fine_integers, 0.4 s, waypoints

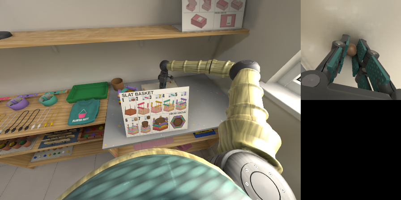R 790 -396 25, 0 0 -100, -70 71 0, 17. Base. Head -20 47. Camera 125 -28 657, 64 -23 -73, -34 -94 0
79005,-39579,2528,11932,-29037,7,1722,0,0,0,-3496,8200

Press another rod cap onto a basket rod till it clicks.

78878,-38959,5450,11971,-29111,-1,16,0,0,8,-3489,8197
